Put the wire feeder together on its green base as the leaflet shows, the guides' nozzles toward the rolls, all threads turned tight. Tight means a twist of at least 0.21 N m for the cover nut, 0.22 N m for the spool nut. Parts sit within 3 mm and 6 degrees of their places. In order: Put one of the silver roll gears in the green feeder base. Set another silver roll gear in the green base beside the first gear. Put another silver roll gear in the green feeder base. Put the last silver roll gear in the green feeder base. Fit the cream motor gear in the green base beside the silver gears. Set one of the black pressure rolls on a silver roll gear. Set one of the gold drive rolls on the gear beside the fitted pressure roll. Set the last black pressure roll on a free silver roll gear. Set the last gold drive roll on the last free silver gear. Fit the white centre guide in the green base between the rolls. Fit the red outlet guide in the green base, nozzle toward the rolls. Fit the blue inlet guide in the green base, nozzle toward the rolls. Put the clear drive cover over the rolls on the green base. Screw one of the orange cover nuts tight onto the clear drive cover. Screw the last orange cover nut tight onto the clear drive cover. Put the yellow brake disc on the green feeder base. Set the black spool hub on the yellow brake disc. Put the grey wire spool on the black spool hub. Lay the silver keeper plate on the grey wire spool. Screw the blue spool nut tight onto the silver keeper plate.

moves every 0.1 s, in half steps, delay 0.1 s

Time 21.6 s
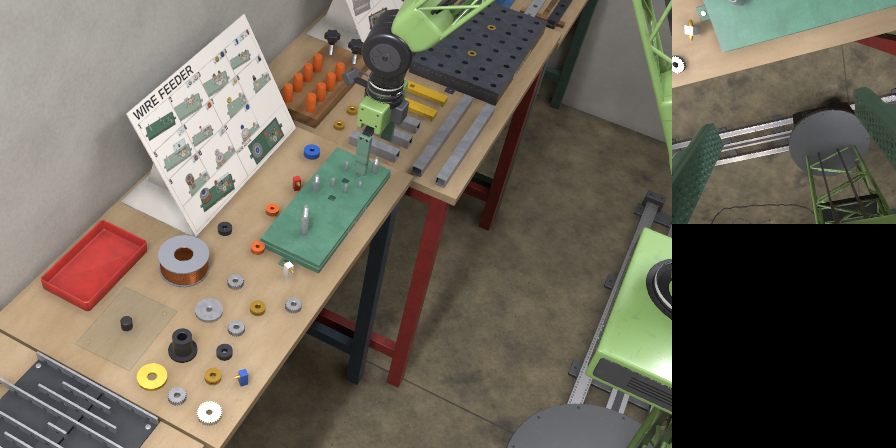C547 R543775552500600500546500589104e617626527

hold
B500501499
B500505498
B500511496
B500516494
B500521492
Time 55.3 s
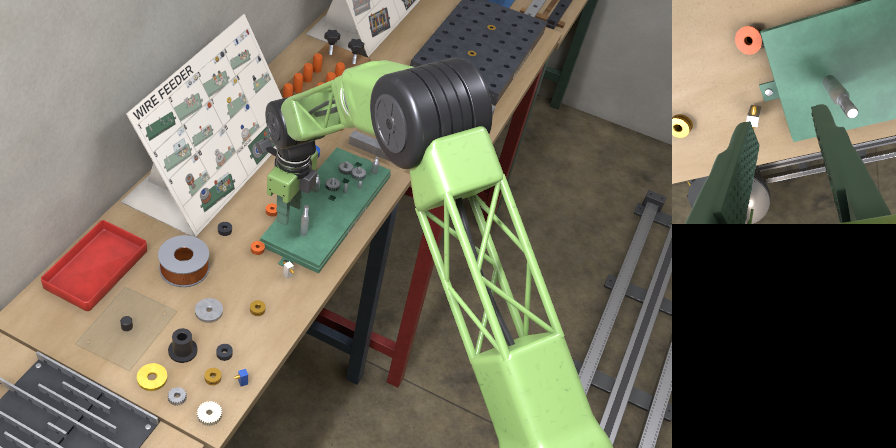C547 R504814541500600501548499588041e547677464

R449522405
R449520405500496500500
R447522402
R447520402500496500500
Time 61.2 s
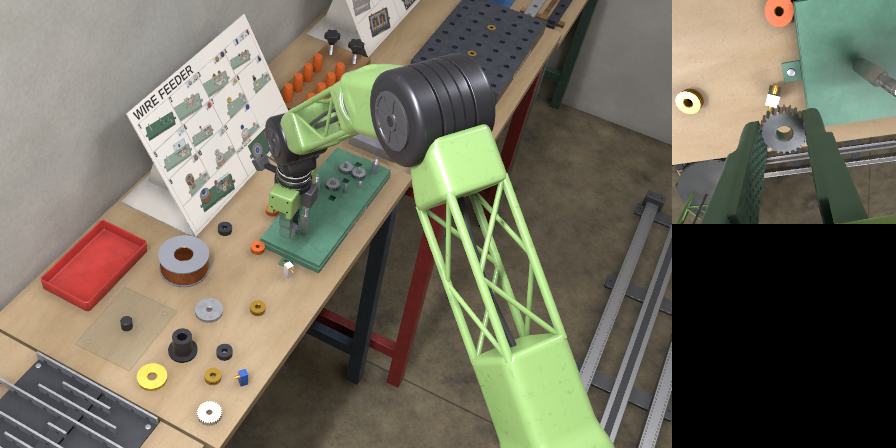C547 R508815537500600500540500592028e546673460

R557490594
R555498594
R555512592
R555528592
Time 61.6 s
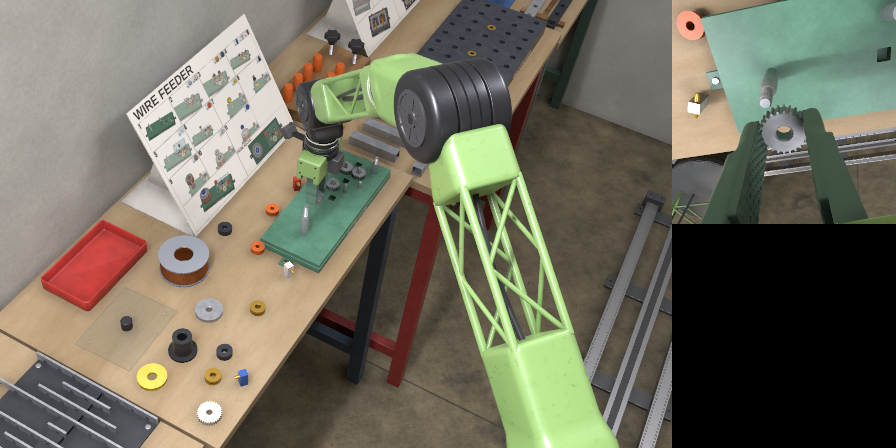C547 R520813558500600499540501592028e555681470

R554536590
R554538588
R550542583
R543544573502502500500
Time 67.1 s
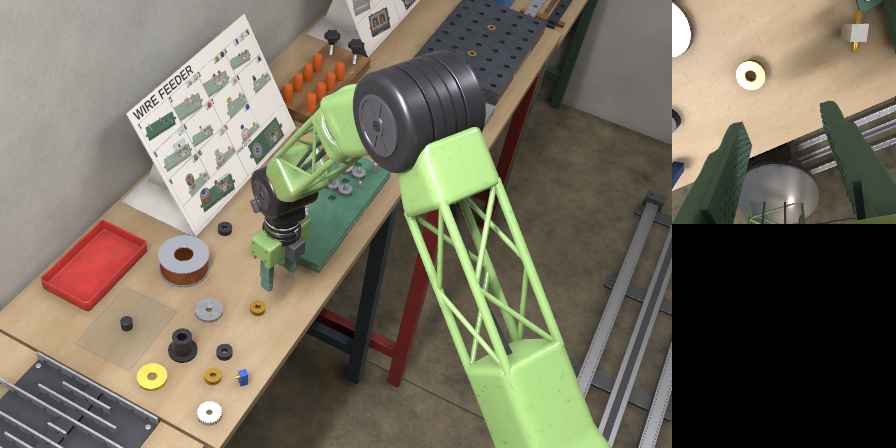C547 R501822506500600501566499575053e539665448

R453516401500510500500
R454518399500510500500
R454518399498510500500
R453518401498510502500
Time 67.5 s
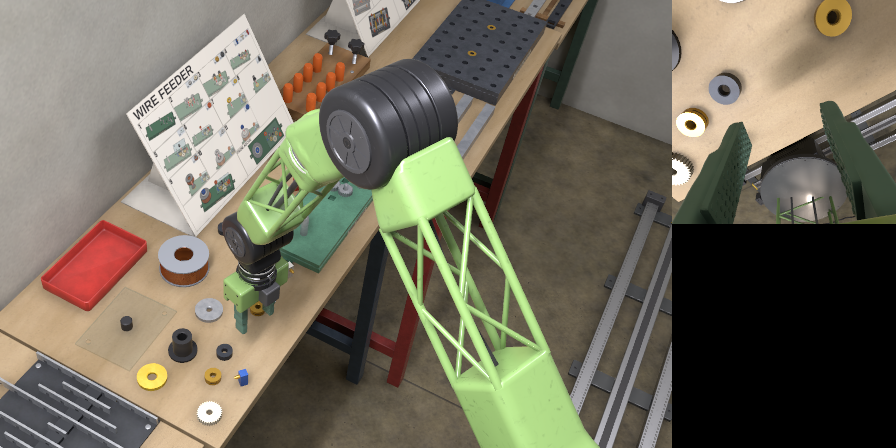C547 R491826483500600501572499570053e528662438

R453518401500510502500
R454518399500512500500
R455524403498510500500
R460528414498508500500
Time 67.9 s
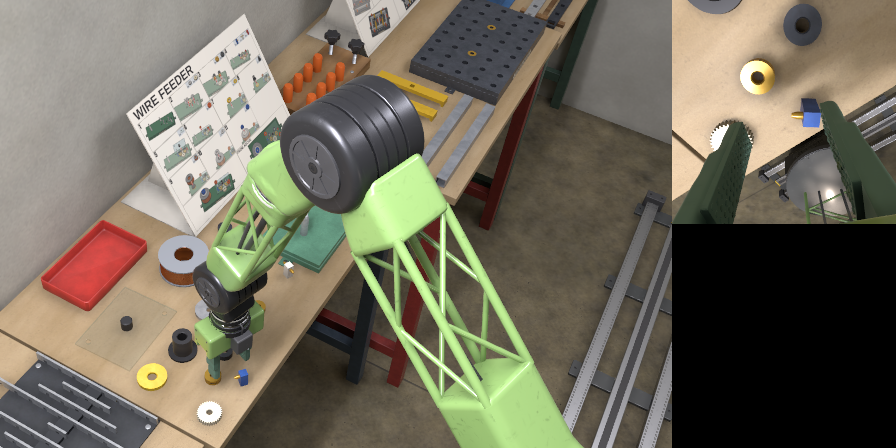C547 R481830461500600501578500563053e518662427

R474534441500506500500
R487536469500504500500
R495526491
R498510498
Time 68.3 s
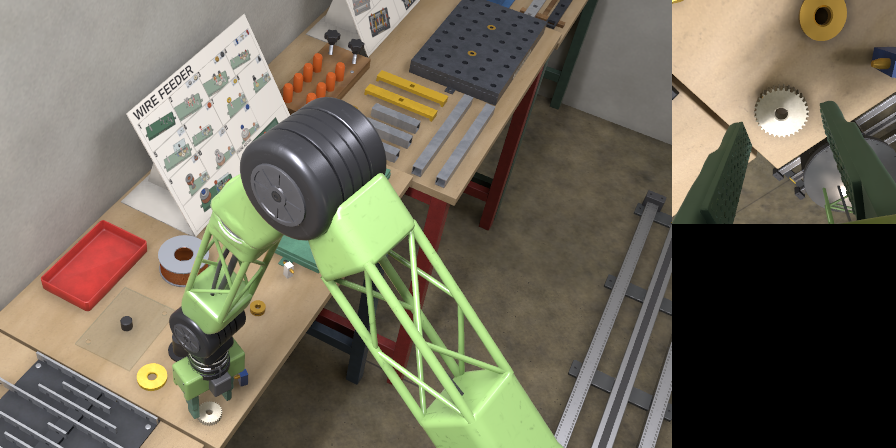C547 R476837447500600501581499559053e508665421

hold
hold
hold
R500506500
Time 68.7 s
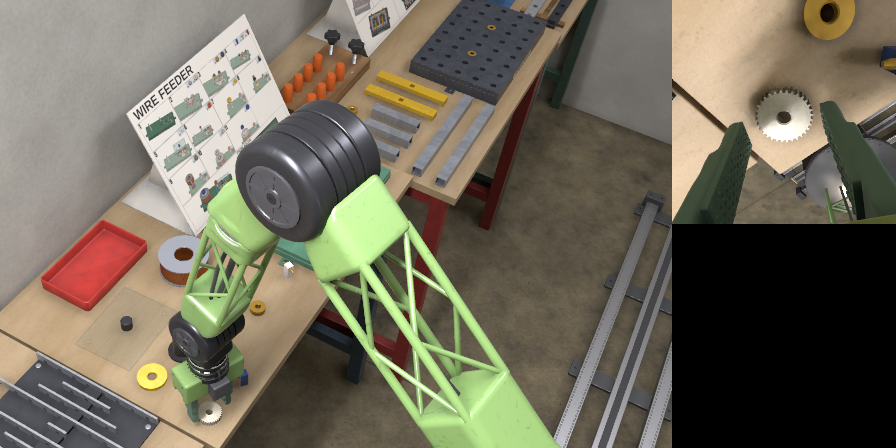C547 R475838447500600500581500559053e507666421

R500512502
R500518502
R500518500
R500516500
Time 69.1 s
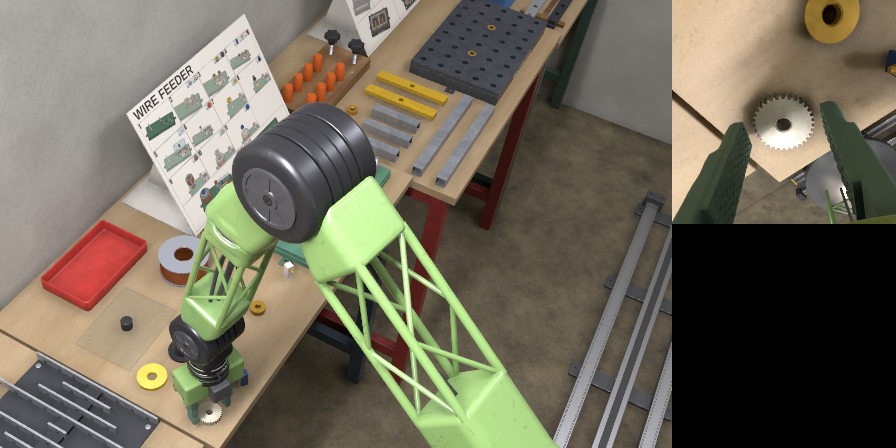C547 R475841447500600500581500559053e506668422

R500512500
R500506500
hold
R500500500500500500476
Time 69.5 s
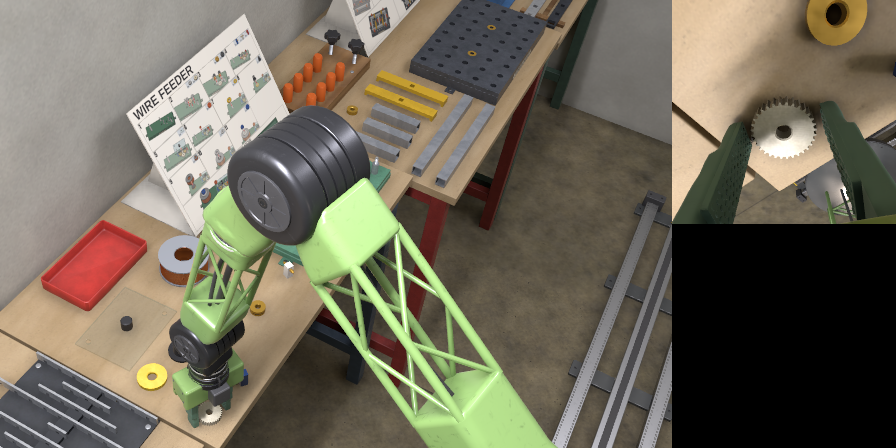C547 R475843447500600500581500559053e505670423

hold
hold
hold
hold
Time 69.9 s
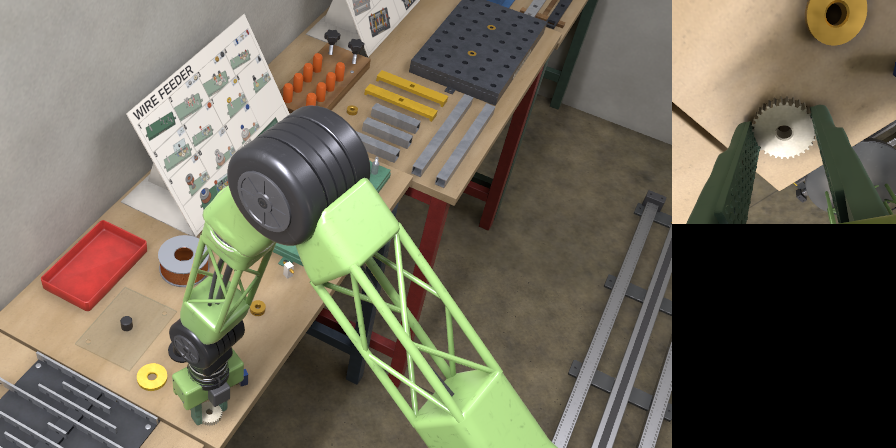C547 R475843447500600500581500559039e505670423

hold
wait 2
R502484502
R505466509500502500500
R517450532500508500500
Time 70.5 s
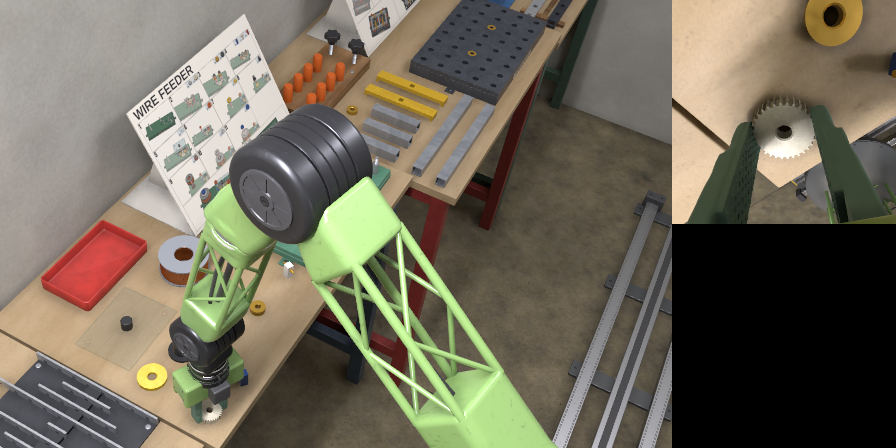C547 R476841448500600500581500559039e506669423

R528444559500514500500
R541448578500518500500
R544458585500518500500
R545472593500520500500
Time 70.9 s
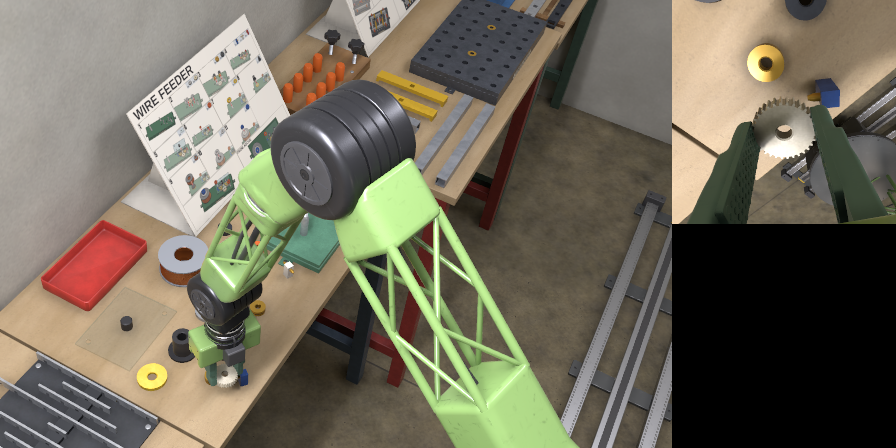C547 R482829461500600500587500550039e517662426

R549480595500522500500
R549484595500522500500
R549484595500522500500
R547484595502522500500
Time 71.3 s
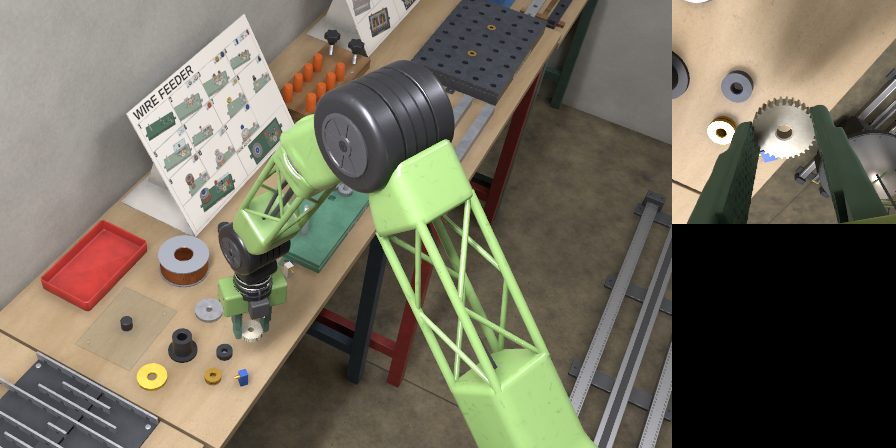C547 R492825482500600499594500535039e528661436

R547484595502520500500
R549482595500520498500
R549482597500522498500
R547484597502522500500
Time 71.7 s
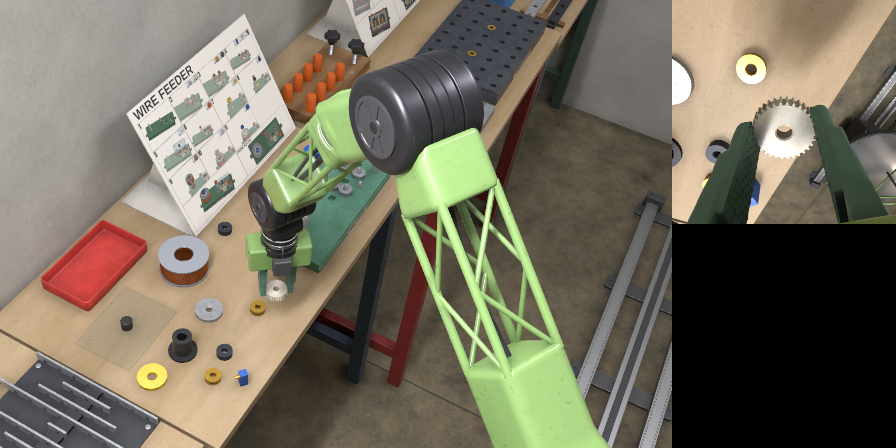C547 R503821504500600499598500519039e538663446

R547484595502522500500
R549484595500522500500
R549484595500522500500
R549482595502520500500
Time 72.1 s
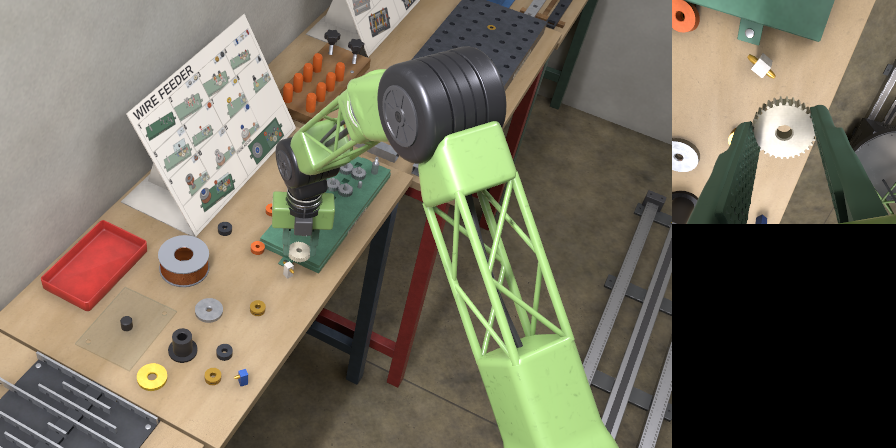C547 R513817525500600499600500502039e548667456

R547482595502520500500
R547486595500522500500
R549490595500522500500
R547502595502522500500
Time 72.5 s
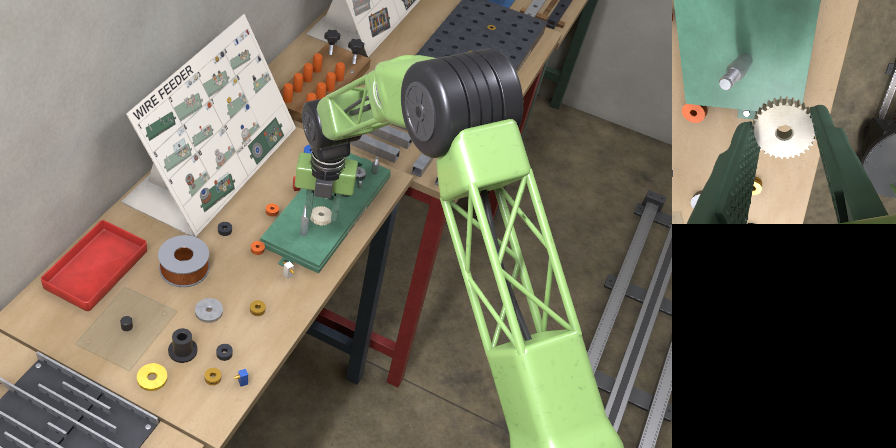C547 R523814547500600499599500486039e556673465

R547516595502522500500
R547528593500520500500
R545532593502520500500
R545534593502520500500
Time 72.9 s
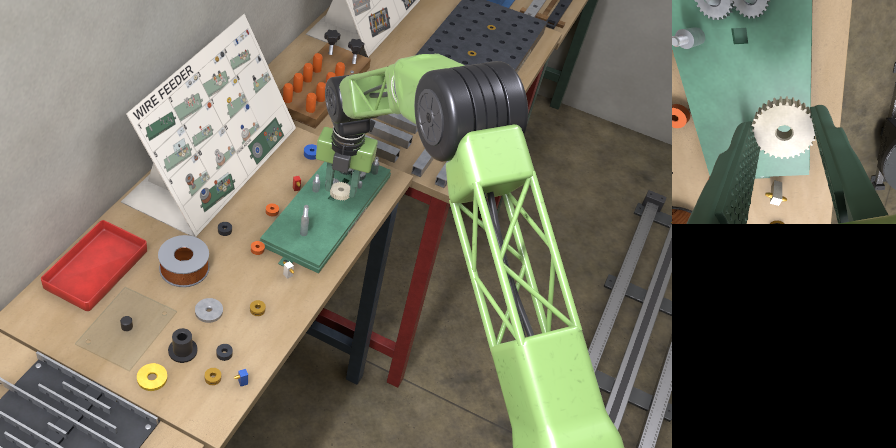C547 R533817568500600499595500470039e563686477

R545536591502520500500
R544540585502520500500
R537540574500516500500
R523538548500510500500
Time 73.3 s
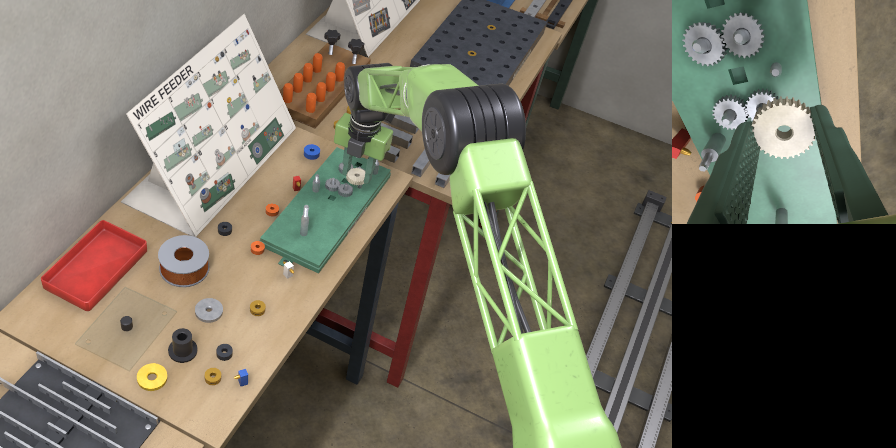C547 R542826587500600500590500456039e569703489

R510536521502506500500
R502520504502502498500
hold
hold
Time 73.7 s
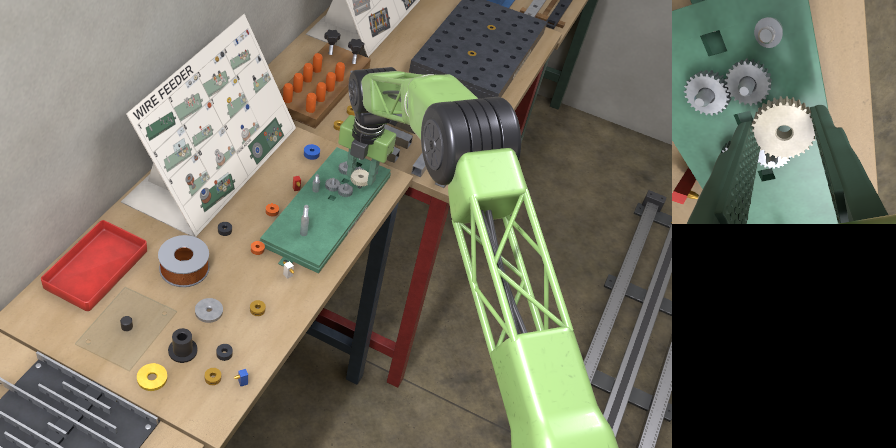C547 R544832592500600500588500453039e570713494

R500498500
hold
hold
hold
R500502498
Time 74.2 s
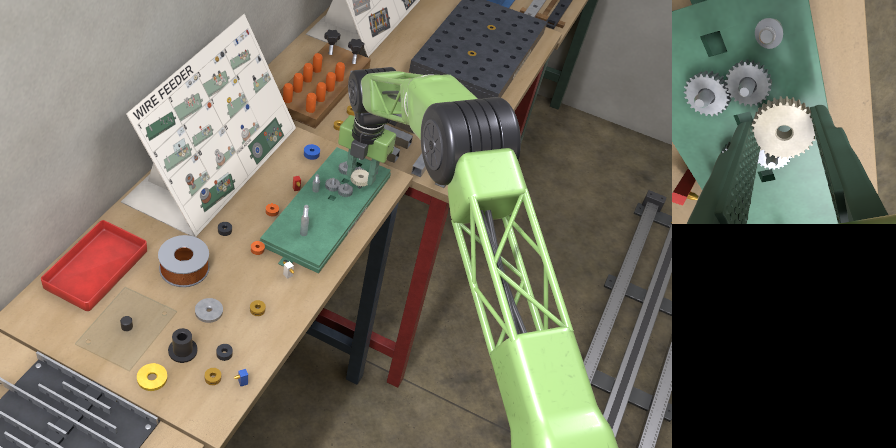C547 R544832592500600500588500453039e570713494

R500504498
R500506500
R500510500
R500510500
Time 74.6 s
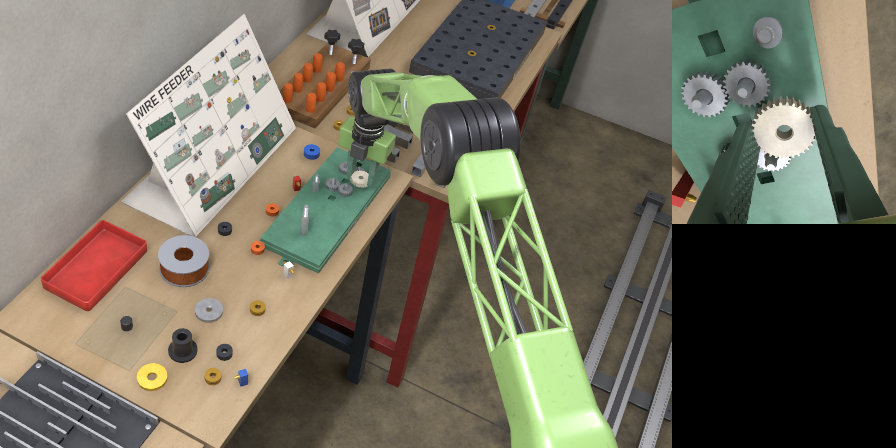C547 R544833592500600500588500453039e570713494

R500508500
R500508500
R500510500
R500512500
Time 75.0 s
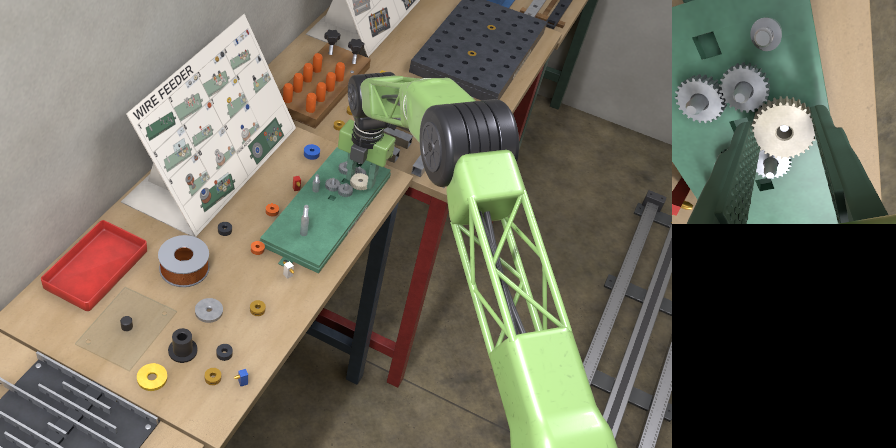C547 R544835592500600500588500453039e570715494

R500510500
R500508500
R500506500
R500506500
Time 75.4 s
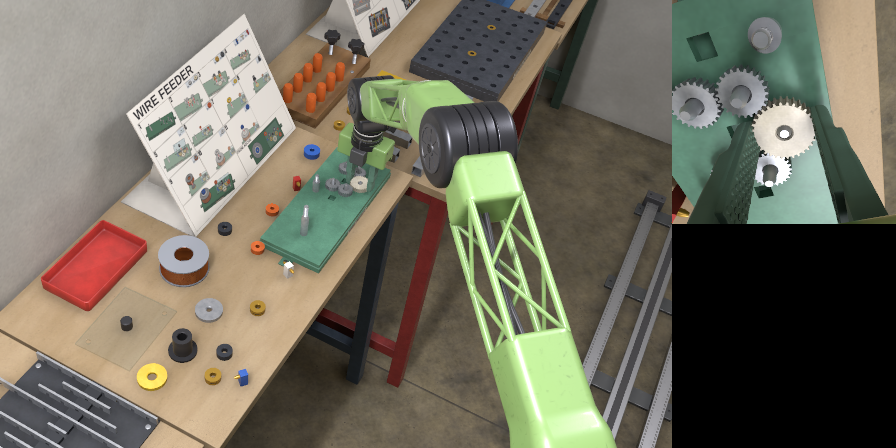C547 R544837592500600500588500453039e570716495

R500506500500500500510
R500502500500500500509
R500502500
hold
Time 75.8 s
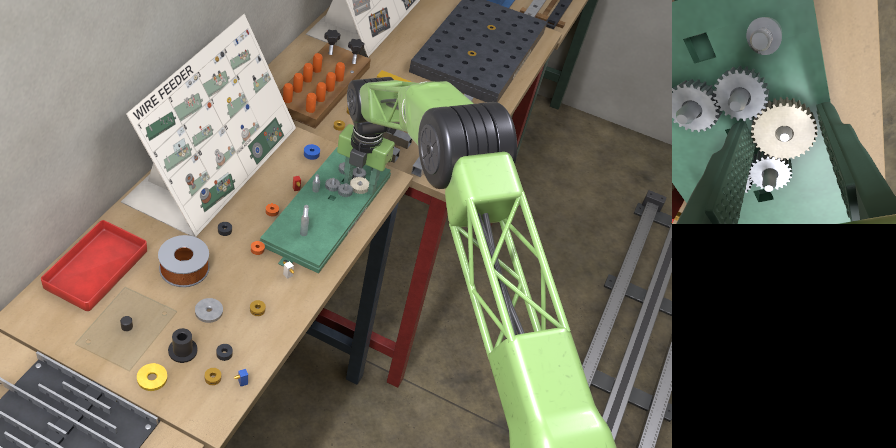C547 R544838592500600500588500453048e570716495

hold
hold
R500482500
R494462497500498500494
R473440487500492500500
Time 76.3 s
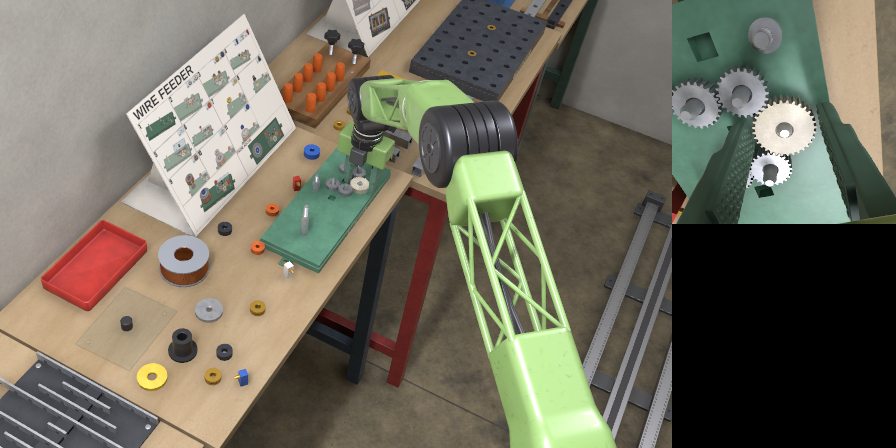C547 R544835592500600500588500453048e570716495

R448432477500482500500
R425444467500474500500
R411468461500470500500
R402496458500466500500
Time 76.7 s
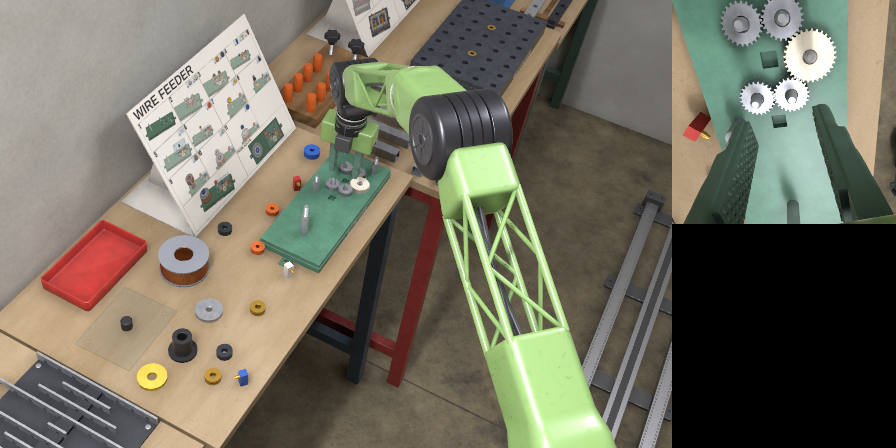C547 R532823586500600500594500467042e564706489

R400512456500464500500
R400518456500466500500
R400520456500466500500
R400520456500464500500
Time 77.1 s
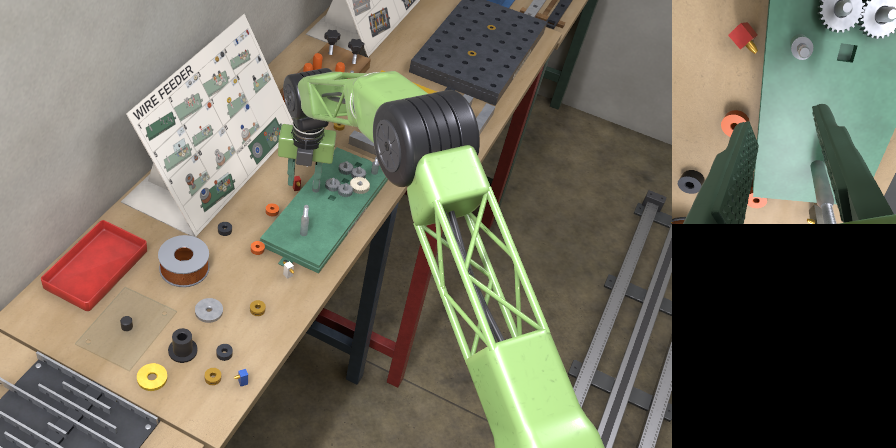C547 R510825576500600501600500493042e551705483

R400520456498464500500
R400522456498466502500
R402524456500466502500
R408526459500468500500
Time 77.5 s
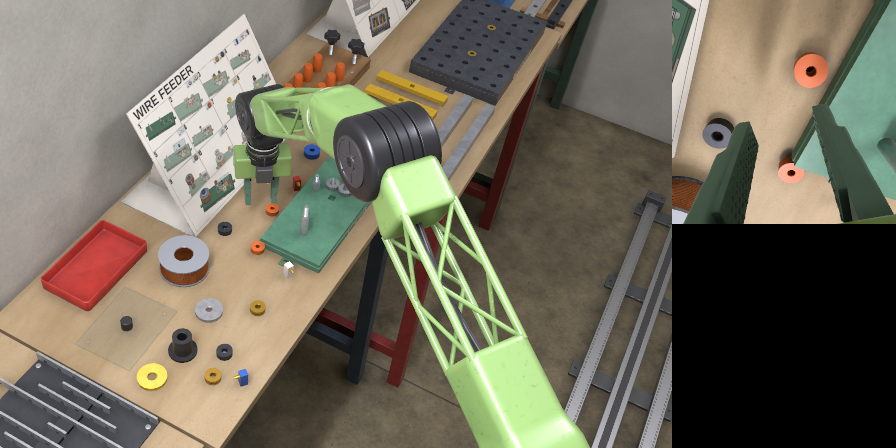C547 R488830565500600500598500520042e537708478

R417528464500472500500
R446534477500482500500
R475534488500490500500
R492522497
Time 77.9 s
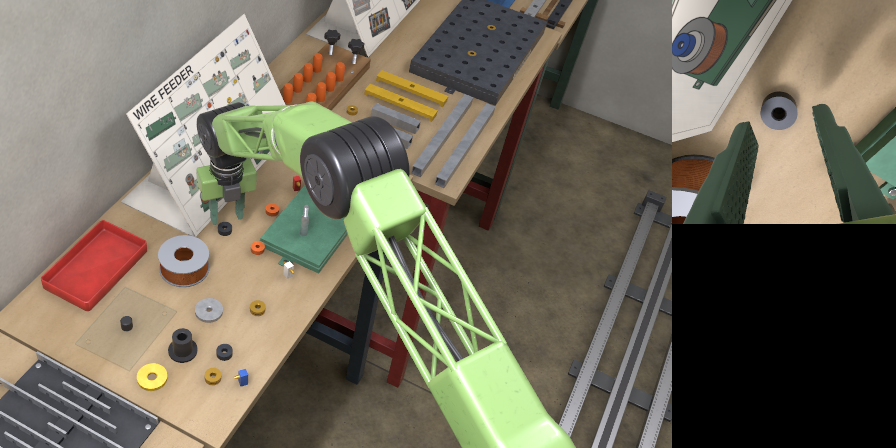C547 R473836558501600500593500537042e526713474

R498508500
hold
hold
hold
hold
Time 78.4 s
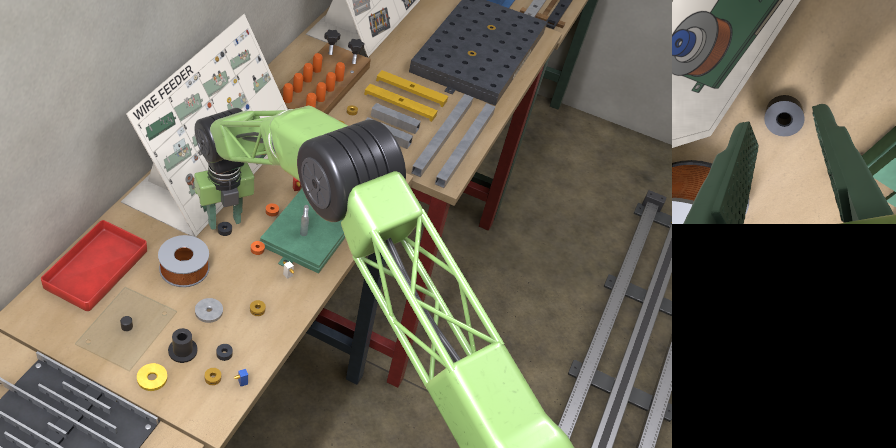C547 R473838558500600500592500538042e525715475

hold
R500506500
R500512500
R500518500
R500520500
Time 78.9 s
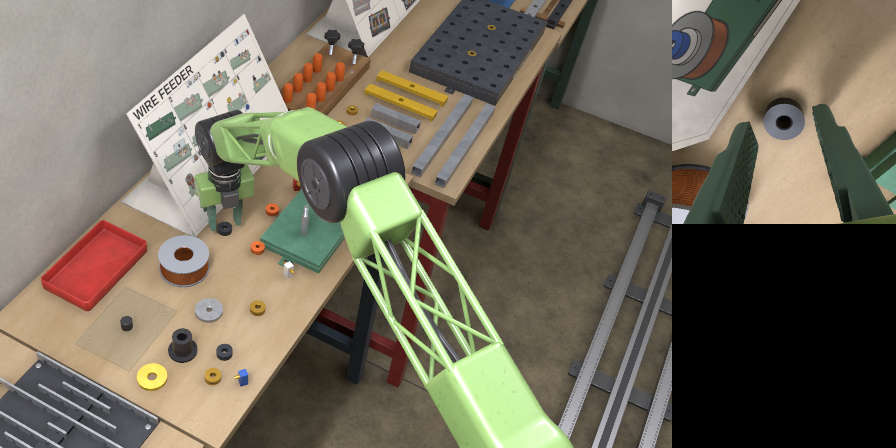C547 R473840558500600500592500538042e525715475

R502516500
R500512500
R500506500
hold
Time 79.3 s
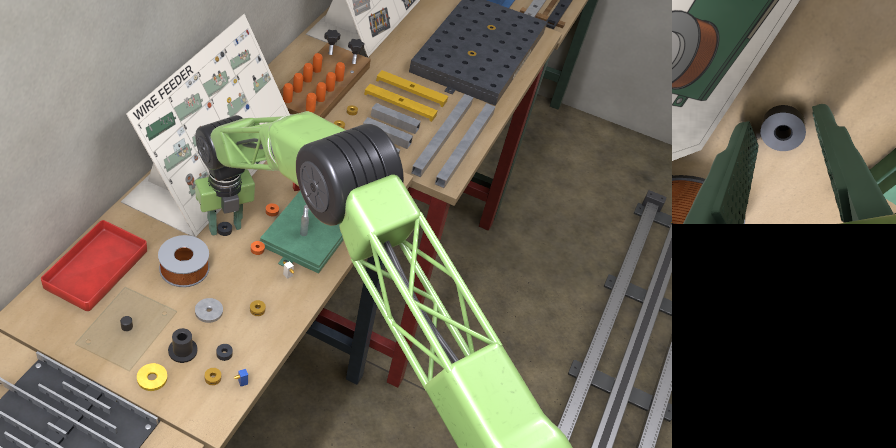C547 R473843558500600500592500538042e525718476

R500498500500500500476
R500498500
hold
hold
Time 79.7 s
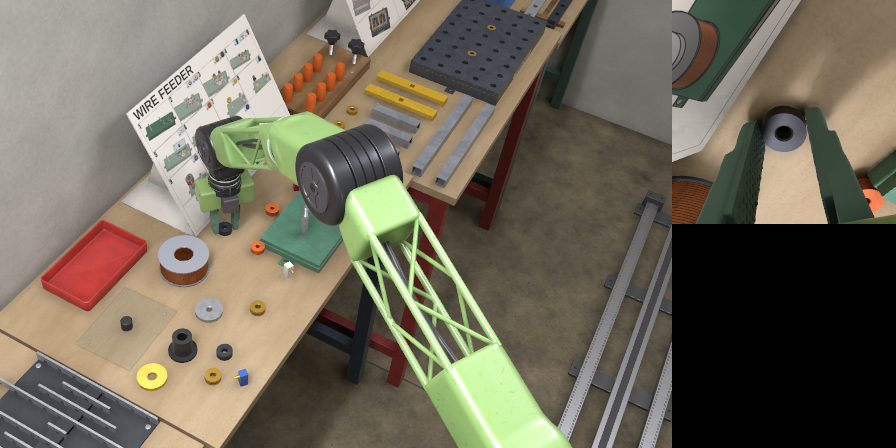C547 R473843558500600500592500538030e525718476

hold
hold
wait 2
R504486502
R509468507
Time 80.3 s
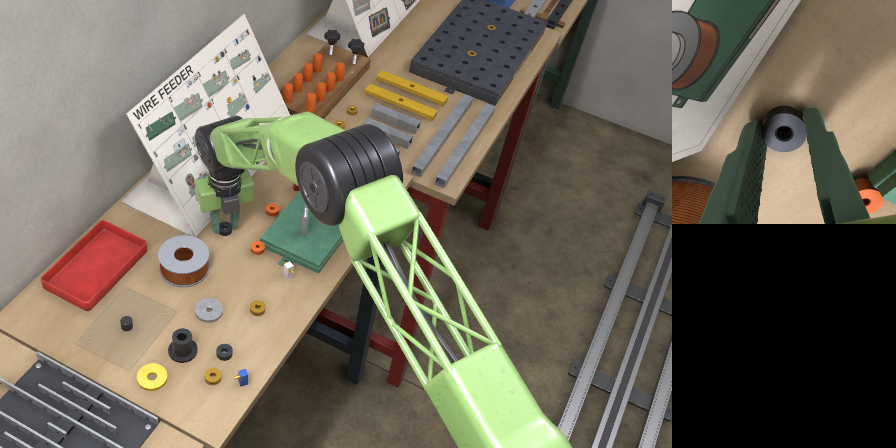C547 R473843558500600500592500538029e525718476

R530450521
R555444537
R572446549
R579454556
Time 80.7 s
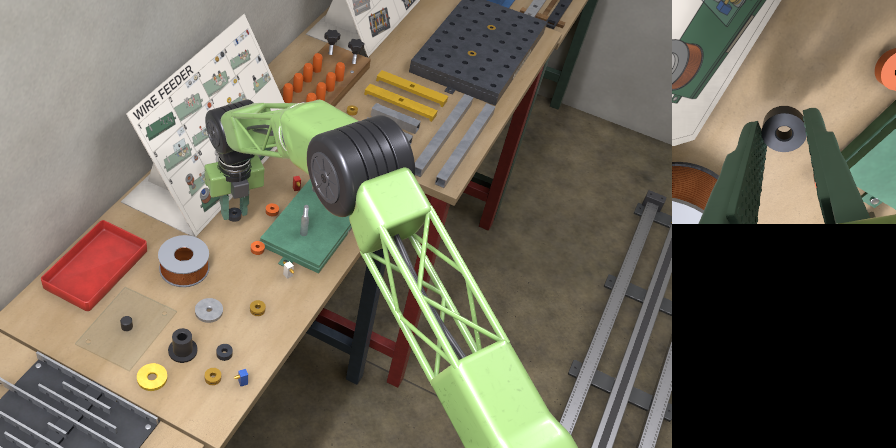C547 R479834563500600500592500538029e530713477

R583468558
R587476561
R589478561
R587480561
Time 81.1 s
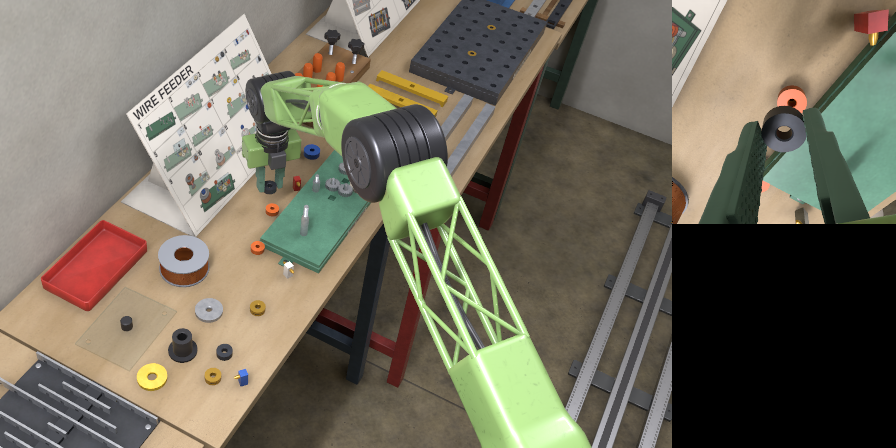C547 R497826576500600500592500538029e542712483

R587482561
R589488561
R589498561
R589508561
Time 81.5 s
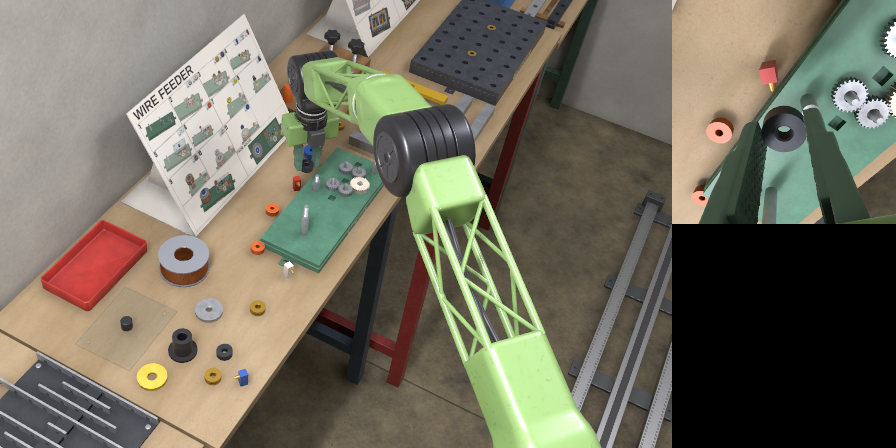C547 R516822590500600500592500538029e554716490

R583518558
R571522551
R547528533
R521532516
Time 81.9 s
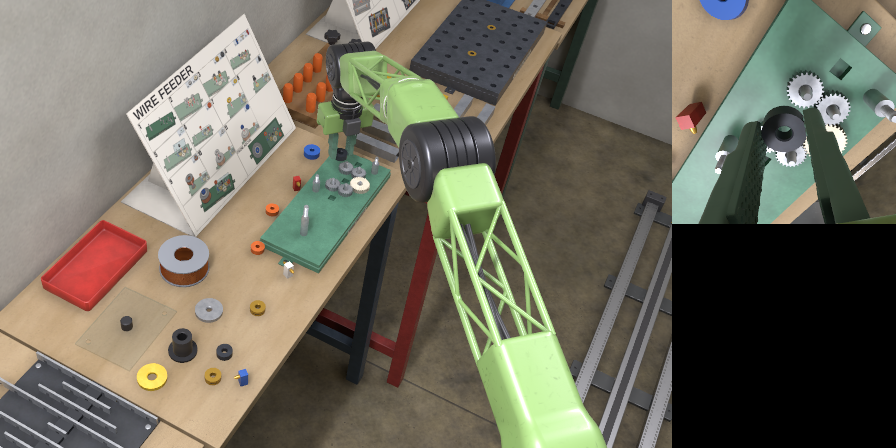C547 R534825603500600499592500538029e565727497

R506520505
hold
R500500500
hold
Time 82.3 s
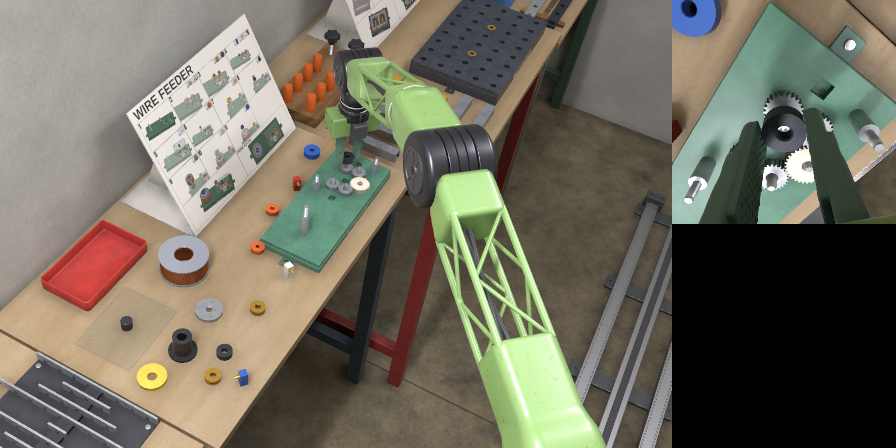C547 R537830605500600500592500538029e566731499

hold
hold
hold
R500502498
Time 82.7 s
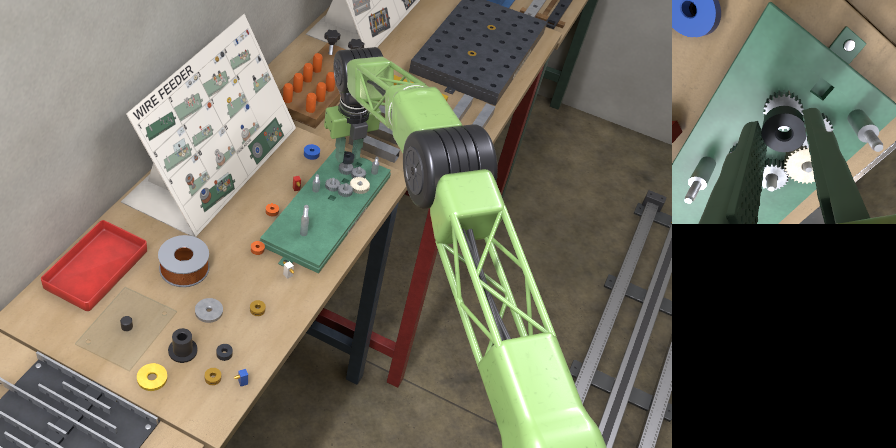C547 R537830605500600500592500538029e566731499

R500504498
R500506500
R500508500
R500510500
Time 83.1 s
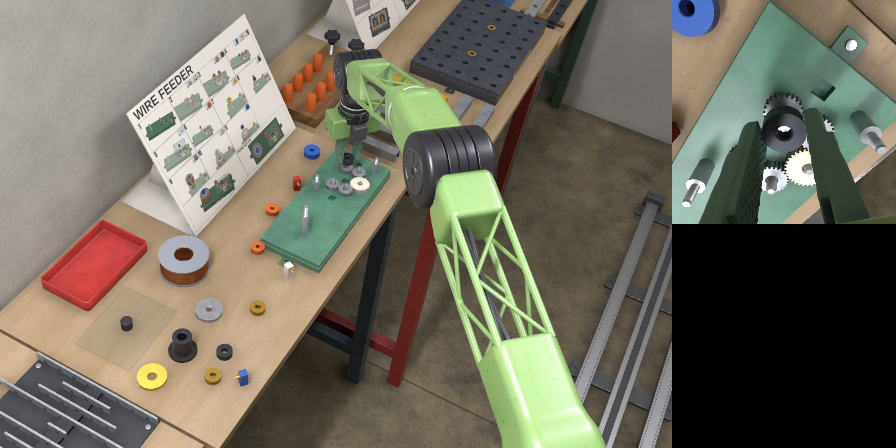C547 R537831605500600500592500538029e566732499

R500510500
R500510500
R500510500
R500508500
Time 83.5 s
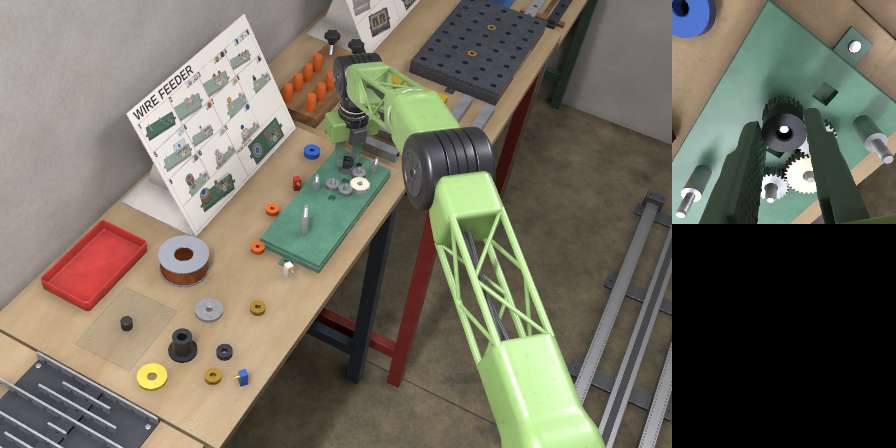C547 R537833605500600500592500538029e566733499

R500506500
R500504500
R500504500500500500510
R500502500500500500508
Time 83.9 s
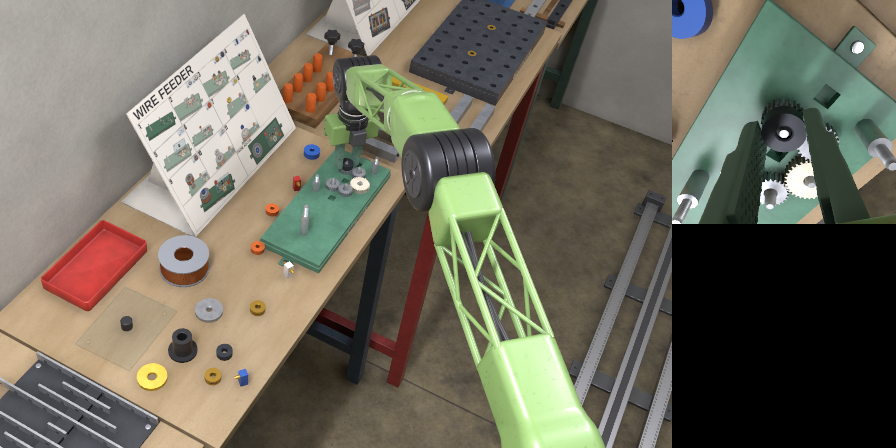C547 R537835605500600500592500538030e566734500

hold
hold
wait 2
R498484498
R497468494500500500505
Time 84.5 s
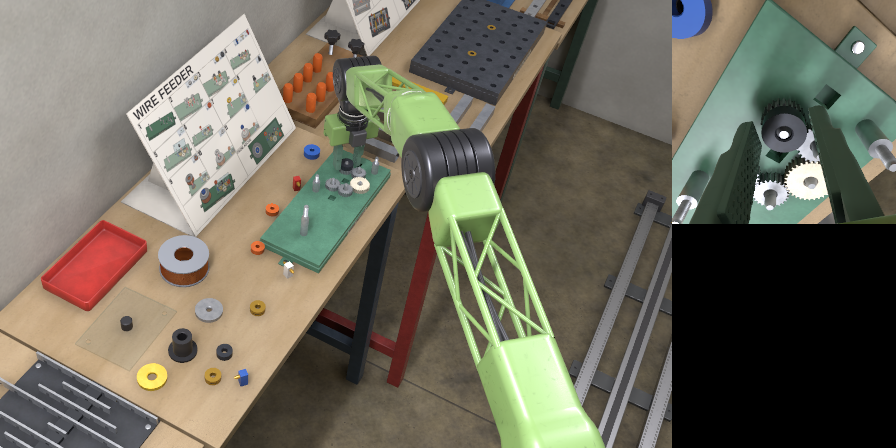C547 R537835605500600500592500538037e566734500

R487454471
R473454443
R463452422
R458460414500498500500
